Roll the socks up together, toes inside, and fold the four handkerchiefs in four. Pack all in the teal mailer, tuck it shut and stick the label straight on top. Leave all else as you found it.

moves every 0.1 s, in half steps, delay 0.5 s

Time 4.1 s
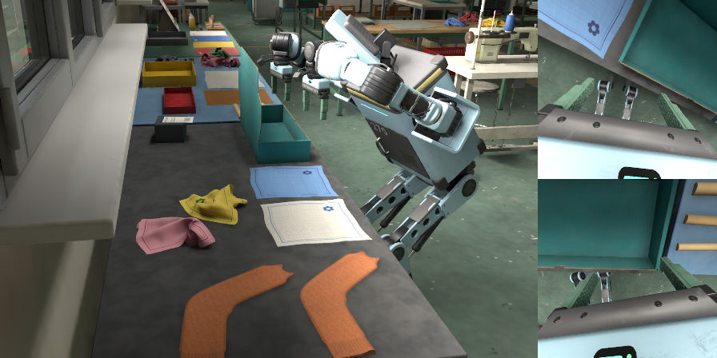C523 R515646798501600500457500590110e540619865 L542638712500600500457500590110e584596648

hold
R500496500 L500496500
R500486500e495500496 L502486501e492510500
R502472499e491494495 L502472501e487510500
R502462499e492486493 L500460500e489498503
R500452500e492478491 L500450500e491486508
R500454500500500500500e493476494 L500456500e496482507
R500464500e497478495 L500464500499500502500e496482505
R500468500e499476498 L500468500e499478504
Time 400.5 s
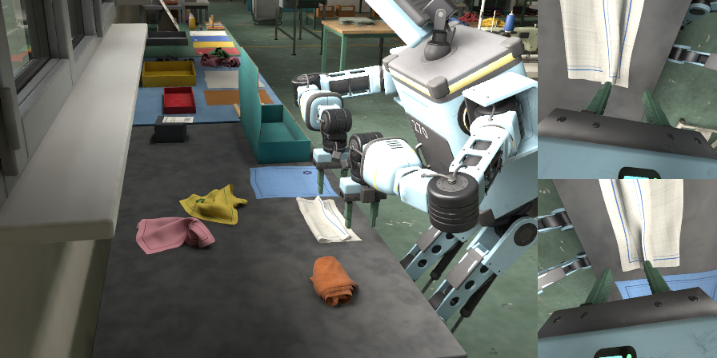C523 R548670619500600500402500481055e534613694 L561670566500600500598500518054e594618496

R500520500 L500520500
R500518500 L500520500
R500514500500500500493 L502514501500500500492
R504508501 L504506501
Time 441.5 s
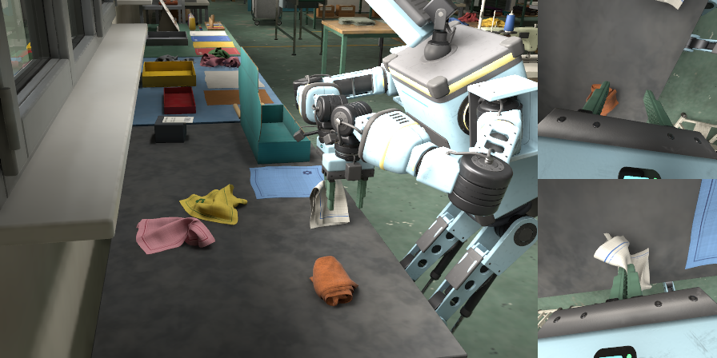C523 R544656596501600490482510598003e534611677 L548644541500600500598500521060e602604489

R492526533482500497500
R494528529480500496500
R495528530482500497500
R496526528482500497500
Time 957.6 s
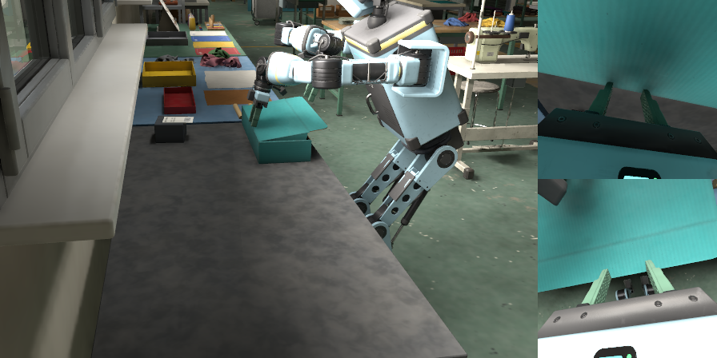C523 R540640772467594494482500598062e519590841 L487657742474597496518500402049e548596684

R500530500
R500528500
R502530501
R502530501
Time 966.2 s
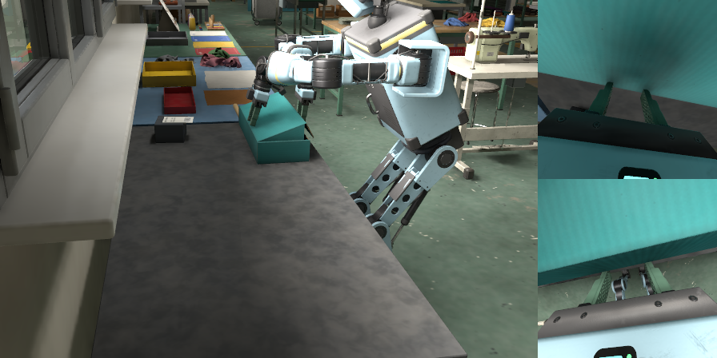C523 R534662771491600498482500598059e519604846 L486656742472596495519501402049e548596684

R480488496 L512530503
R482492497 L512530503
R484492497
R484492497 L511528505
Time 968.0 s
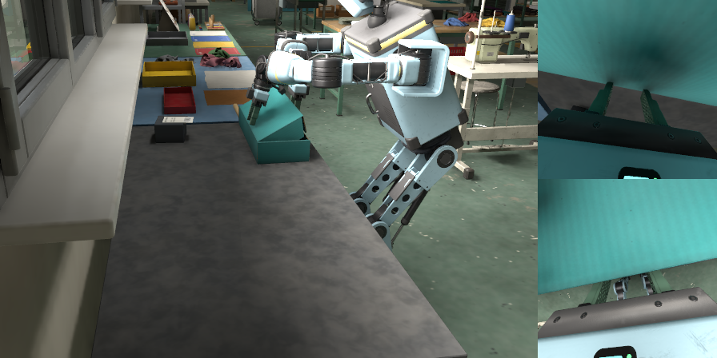C523 R527657770491600499482500598059e519600846 L486655742472596496519501402049e548595684

R498496470
R499496468
R499496468
R498496470
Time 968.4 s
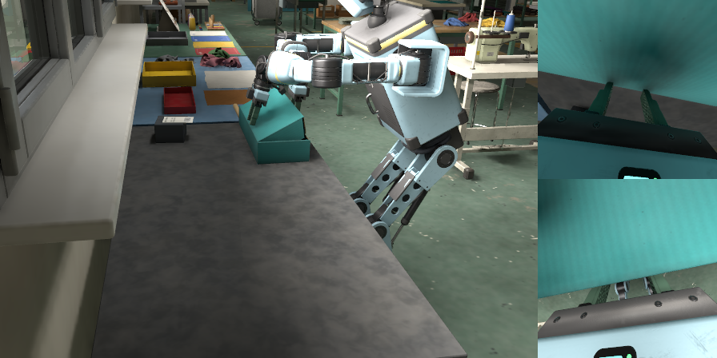C523 R527658766491600499483500599058e519601841 L486655742472596495519501402049e548595684

R495498474
R495498474 L506524500
R495498476 L506526500
R494498484
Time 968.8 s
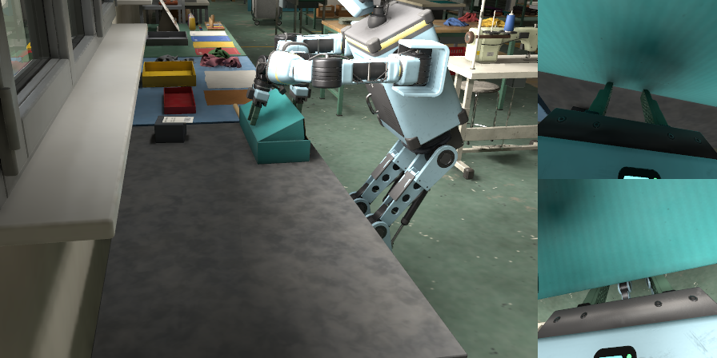C523 R528657760491600498483500599061e519601835 L486656742473596496519501402049e548596684

hold
L506528500
hold
hold
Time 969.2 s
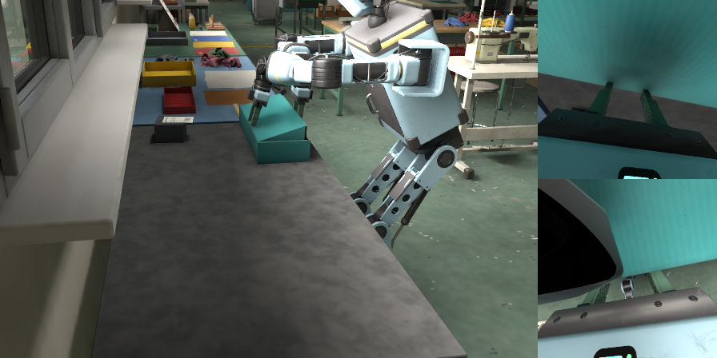C523 R529657755492600498483500598061e519602830 L486656742473596496519501402049e548596684

R498498499499502502500
R506496502
R510494503501502502500e499488496
R513492504501500502503
R510482507
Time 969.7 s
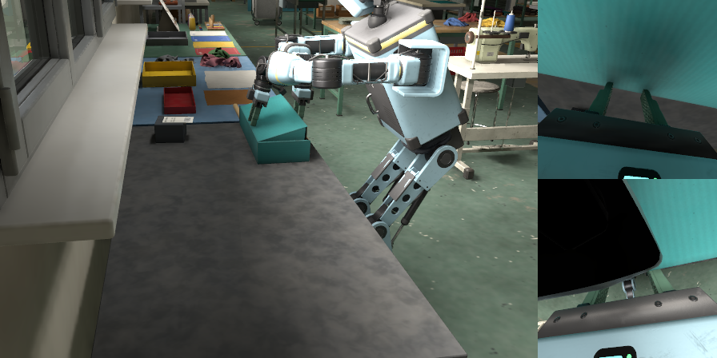C523 R530657754491600498482500598061e519602830 L486656742473596496519501402049e548596684

R502468509
R497464510500500500503
R497464510501500498506
R497464510
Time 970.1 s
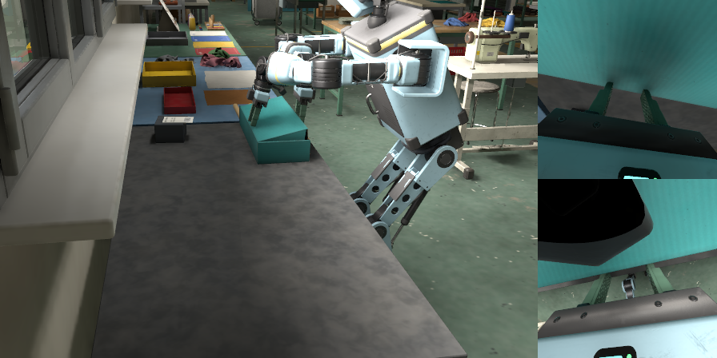C523 R532657755490600499483500599061e519601830 L486656742473596496519501402049e548596684

R495466509500500500504
R486480506
R474494505
R465498504
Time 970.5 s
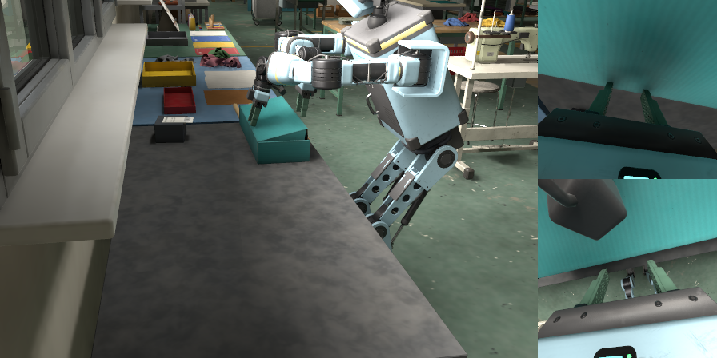C523 R533650757490599499483500598070e519598831 L486656742473596496519501402049e548596684

R465498504500500500506
R465500504
R468500503
R480500503e501492504
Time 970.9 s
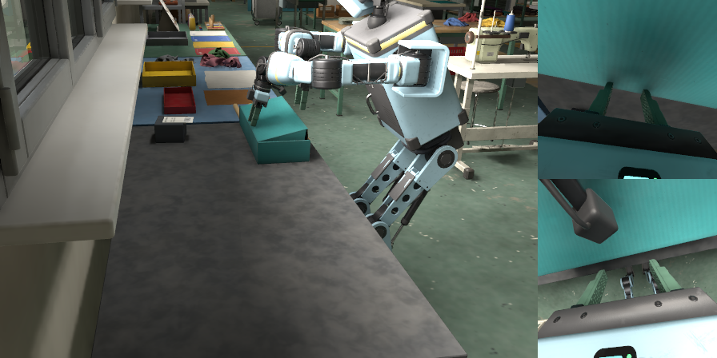C523 R530644758490599498483500598074e519594834 L486656742473596496519501402049e548596684

R492500500
hold
hold
R500514500
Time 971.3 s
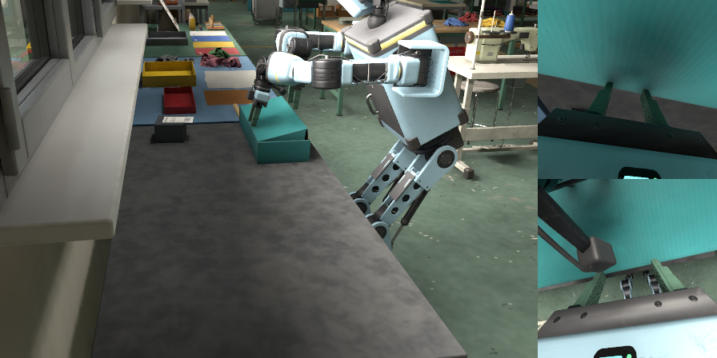C523 R524644759490599498483500598080e519595835 L486656742473596496519501402049e548596684

R500526500501500498500
R501532502
R499530502501500498500
R500518500
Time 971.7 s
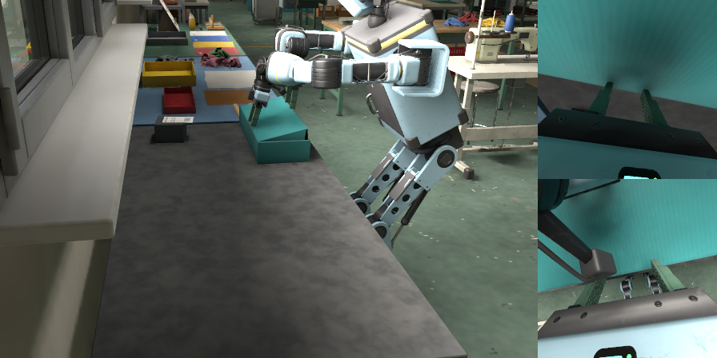C523 R522643759490599498483500598080e519594836 L486656742473596496519501402049e548596684

hold
hold
R498502499 L504526499
hold
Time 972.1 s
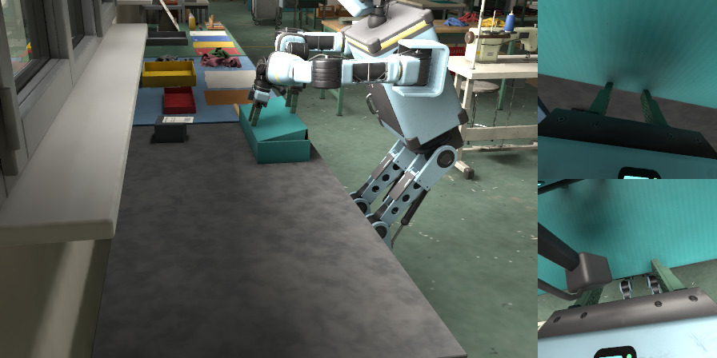C523 R523649760491600499483500598080e519596836 L486656742473596496519501402049e548596684

R498506499
R500510500
R500514500
R498512499
R498512499
R498512499
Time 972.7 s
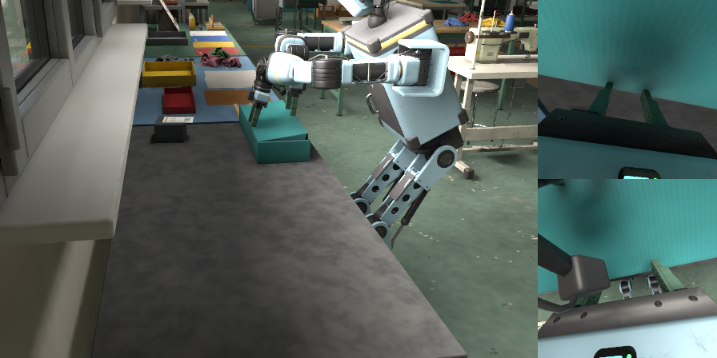C523 R523650760491600499483500598080e519598836 L487657742473596496519501402049e548596684

R498512499
R498512499
R500512500
R500512500 L504526499
